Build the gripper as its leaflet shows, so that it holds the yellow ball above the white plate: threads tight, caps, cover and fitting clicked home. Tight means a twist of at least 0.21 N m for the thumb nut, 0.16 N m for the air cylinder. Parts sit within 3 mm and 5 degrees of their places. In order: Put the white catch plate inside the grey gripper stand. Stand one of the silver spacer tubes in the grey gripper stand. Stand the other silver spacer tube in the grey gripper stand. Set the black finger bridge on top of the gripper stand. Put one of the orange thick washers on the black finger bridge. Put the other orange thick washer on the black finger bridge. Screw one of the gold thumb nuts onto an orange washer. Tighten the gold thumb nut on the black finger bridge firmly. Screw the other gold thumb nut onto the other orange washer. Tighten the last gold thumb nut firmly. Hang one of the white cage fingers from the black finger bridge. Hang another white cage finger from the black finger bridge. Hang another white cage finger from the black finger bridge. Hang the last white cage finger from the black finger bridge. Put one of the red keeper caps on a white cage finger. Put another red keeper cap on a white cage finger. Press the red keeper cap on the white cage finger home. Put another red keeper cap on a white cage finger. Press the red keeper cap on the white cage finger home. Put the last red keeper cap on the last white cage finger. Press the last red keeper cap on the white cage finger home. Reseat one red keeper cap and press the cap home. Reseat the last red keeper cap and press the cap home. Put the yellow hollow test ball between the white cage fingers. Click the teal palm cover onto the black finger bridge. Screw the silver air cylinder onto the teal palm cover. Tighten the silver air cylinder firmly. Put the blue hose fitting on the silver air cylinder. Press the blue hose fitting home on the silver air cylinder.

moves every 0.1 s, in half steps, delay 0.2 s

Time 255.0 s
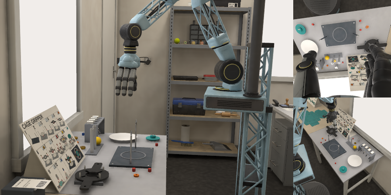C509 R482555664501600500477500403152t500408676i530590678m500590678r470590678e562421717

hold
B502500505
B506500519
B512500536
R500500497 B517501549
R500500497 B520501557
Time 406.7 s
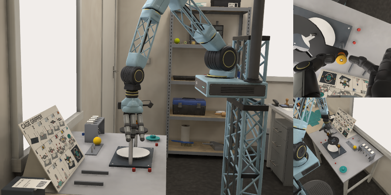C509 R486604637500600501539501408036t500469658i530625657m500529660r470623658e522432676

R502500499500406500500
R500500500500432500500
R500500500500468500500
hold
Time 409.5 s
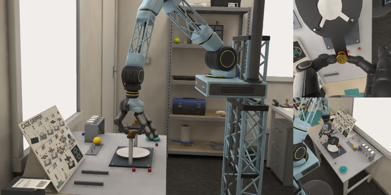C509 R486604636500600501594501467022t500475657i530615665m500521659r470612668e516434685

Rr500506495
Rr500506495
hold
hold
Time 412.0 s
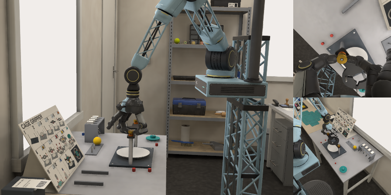C509 R487605638500600499440501580022t500475657i530626655m500521660r470619662e548436643

R499498496500596500500
R498498494500594500500
R498498494500592500500
R498498494500592500500e541532455
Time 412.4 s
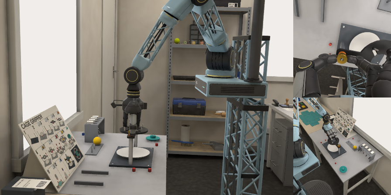C509 R487605637499600499509501600022t500476657i530626655m500521660r470619662e556441633

R498498497500590500500
R498498497500588500500
R498498497500588500500
R496498498500584500500e528532468
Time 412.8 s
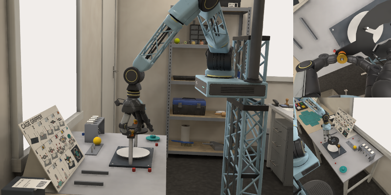C509 R487604636499600500570501572022t500476657i530626655m500521660r470619662e563447625

R496498498500574500500
R497498500500544500500
hold
hold
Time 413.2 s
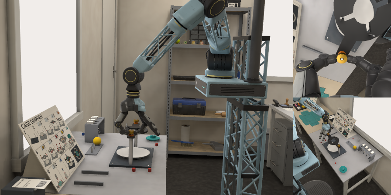C509 R487605636499600501598500522022t500476657i530626655m500521660r470619662e568452620

Rt500513493i500500501m500477487r500505495
Rt500506497m500488495r500503498
Rt500499500i500499500m500499500r500500501
Ri500501498m500499500
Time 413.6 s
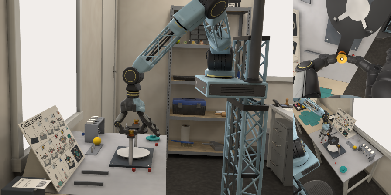C509 R487605636500600501598500520022t500476657i530627655m500521660r470619662e568452620

Ri500503497m500500499r500499501
Rt500499499i500503496m500500499
Rm500500499
Rt500494500i500502497m500504499r500501499
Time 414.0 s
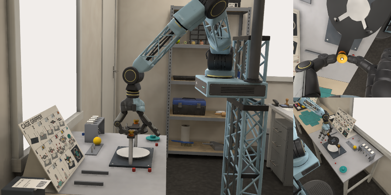C509 R487604636499600501598500520026t500474658i530625657m500524661r470619662e568452620

Ri500504496m500506499r500503497
Rt500496501i500505496m500505500r500504496
Rt500499500m500502500
Ri500501499
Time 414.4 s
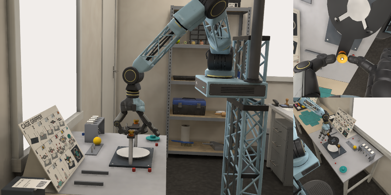C509 R487604636499600501598500520035t500469657i530623659m500528660r470618663e568452620

Rr500507494
hold
Rt500500501r500505496
R501500502500480500500r500503497
